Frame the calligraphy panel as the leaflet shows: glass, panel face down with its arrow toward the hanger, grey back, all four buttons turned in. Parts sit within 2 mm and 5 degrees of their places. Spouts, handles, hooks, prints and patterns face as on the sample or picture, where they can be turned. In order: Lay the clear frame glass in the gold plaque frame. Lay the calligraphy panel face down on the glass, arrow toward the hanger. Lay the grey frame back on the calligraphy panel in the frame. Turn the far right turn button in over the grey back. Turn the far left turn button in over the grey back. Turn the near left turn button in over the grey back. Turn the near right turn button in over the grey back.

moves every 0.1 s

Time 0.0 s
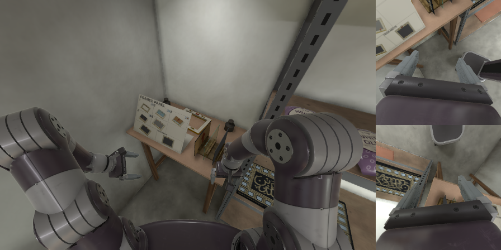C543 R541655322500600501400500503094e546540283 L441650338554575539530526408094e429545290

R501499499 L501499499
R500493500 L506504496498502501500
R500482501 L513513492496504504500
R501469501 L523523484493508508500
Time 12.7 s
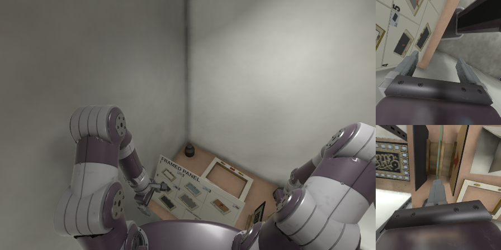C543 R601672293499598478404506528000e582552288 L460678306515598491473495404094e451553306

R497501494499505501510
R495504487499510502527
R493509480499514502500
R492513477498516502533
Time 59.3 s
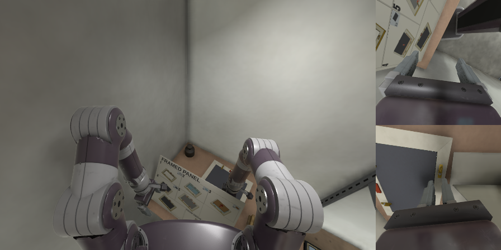C543 R559715325500600501458501409020e557589312 L460679306515598490473495404094e451553305

R514500485499525500500e511501487
R507499492499513500500e505501492
hold
hold
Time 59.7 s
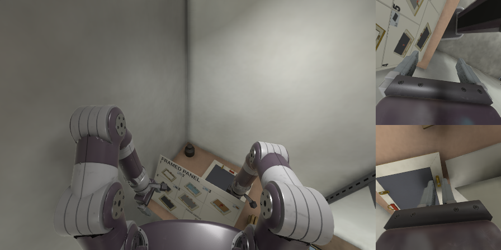C543 R563714321500600500438500421020e560588308 L460678306515598490473495404094e451553305

R500500499500500500500
hold
hold
hold
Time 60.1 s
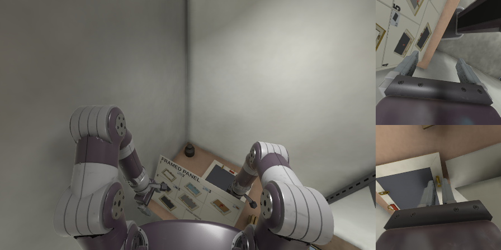C543 R563714321500600500438500421020e560588308 L460678306515598490473495404094e451553305

hold
R500506500e499507498
R500512500501499499500e499513497 Le500500501
R500511499e499512498 Le500500502
R500506499501500500480e500507500
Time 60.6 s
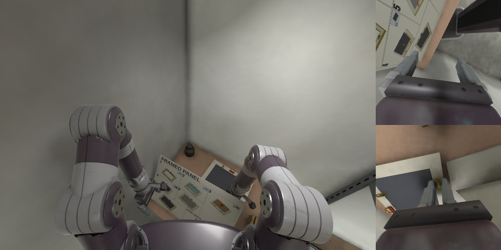C543 R563718321501600501439501421020e560592307 L460678306515598490473495404094e451552305

R500503499
R500501499500500500500
hold
R500501499
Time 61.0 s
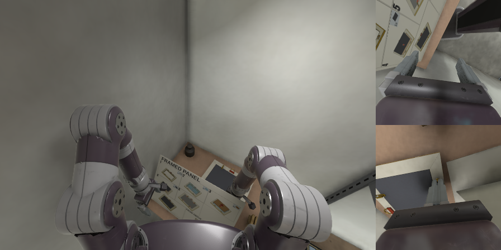C543 R563718321500600501439501421002e560593308 L460678306515598490473495404094e451552306

R500506499
R500511499500498500500
R501512499500488500500
R501510500500476500500
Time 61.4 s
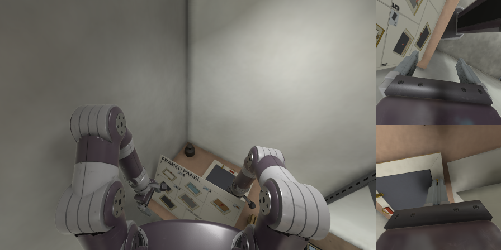C543 R563719322501600501444501417002e561594309 L460678307516598491473495404094e452553307

R502510502500461500500
R501510503499449500500
R500510503499445500500
R499510503500443500500
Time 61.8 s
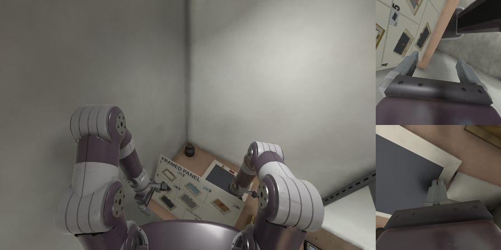C543 R564719324501600501508501400002e561593313 L460678307515598491473495404094e452552306

R498509503500443501500
R497509503500446501500
R497509502500458500500
R498509501500473500500
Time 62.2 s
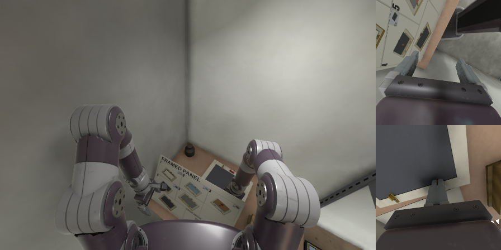C543 R563719325501600501573500432002e561593315 L460678306515598491473495404094e452552306

R499504500500486501500
R499500499500495501514
R499499499
hold
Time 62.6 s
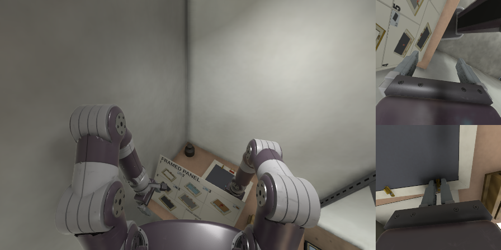C543 R562719325500600501581501441016e560592314 L460678306515598490473495404094e451552305

R500499498
R500497498500500500506
R500489499
R500479500500500500517
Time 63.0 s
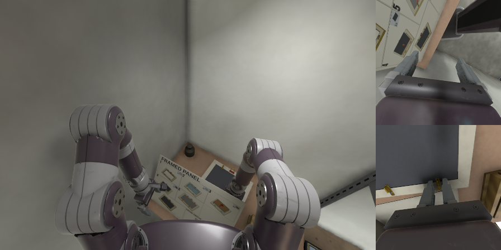C543 R562717325500600501581501441022e560591315 L460678306515598490473495404094e451552305

R500468499
R500461499500500500521
R500458499
R500459499499500500510
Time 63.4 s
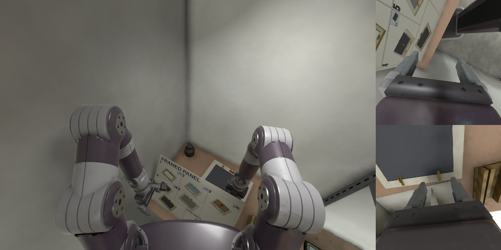C543 R563702325500600502581501441060e560575314 L460678306515598490473495404094e451552305

R499468498
R499479498
R500490498
R500497498500500500500
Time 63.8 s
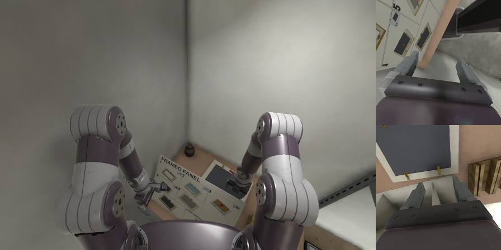C543 R562692325500600501581500441070e560565315 L460678306515598490473495404094e451552305

hold
hold
hold
hold
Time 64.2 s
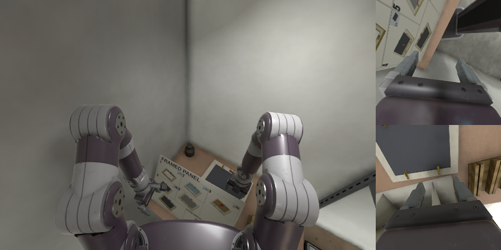C543 R562692325500600501581500441070e560565315 L460678306515598490473495404094e451552305

hold
hold
hold
hold
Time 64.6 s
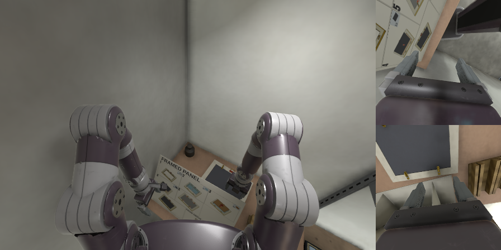C543 R562692325500600501581500441070e560565315 L460678306515598490473495404094e451552305

hold
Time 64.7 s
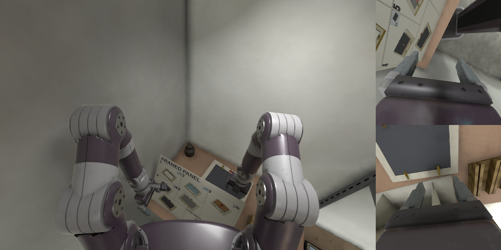C543 R562692325500600501581500441070e560565315 L460678306515598490473495404094e451552305

hold
hold
hold
hold
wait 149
done
